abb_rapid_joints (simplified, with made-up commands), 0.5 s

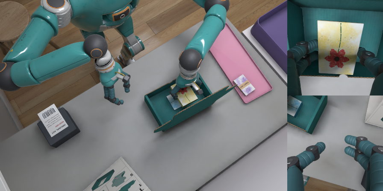R joints 115 82 -54 125 -91 92 -44, 497 -200 1021, 47 4 -88, 39 -91 16, 35, tips 0 -27 146, 12 25 146, -12 25 146. L joints 113 39 -60 80 -101 99 -31, 595 31 918, 17 -1 -99, -8 -100 0, 65, tips 0 47 145, 12 -35 147, -12 -36 146. Torso joints 368. Base. Camera 772 -307 1948, -24 17 -96, 56 83 1
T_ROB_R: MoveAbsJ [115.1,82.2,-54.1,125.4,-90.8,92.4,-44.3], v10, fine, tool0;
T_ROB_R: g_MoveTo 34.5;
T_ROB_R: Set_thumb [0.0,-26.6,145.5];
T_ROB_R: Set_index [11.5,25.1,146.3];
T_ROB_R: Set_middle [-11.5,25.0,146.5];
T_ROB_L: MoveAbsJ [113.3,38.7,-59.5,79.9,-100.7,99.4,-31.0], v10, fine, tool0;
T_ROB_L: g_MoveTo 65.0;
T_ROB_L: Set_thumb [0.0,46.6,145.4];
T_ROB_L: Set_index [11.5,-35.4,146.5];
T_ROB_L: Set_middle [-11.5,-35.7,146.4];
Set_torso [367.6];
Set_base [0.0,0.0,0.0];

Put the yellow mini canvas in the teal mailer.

T_ROB_R: MoveAbsJ [115.1,82.3,-54.1,125.4,-90.8,92.3,-44.4], v10, fine, tool0;
T_ROB_R: g_MoveTo 34.8;
T_ROB_R: Set_thumb [0.0,-26.8,145.1];
T_ROB_R: Set_index [11.5,24.5,146.4];
T_ROB_R: Set_middle [-11.5,24.6,146.8];
T_ROB_L: MoveAbsJ [109.8,34.0,-61.9,73.2,-100.5,96.9,-33.2], v150, fine, tool0;
T_ROB_L: g_MoveTo 50.1;
T_ROB_L: Set_thumb [0.0,34.4,144.4];
T_ROB_L: Set_index [11.5,-25.1,144.9];
T_ROB_L: Set_middle [-11.5,-25.8,144.8];
Set_base [0.2,0.0,0.0];
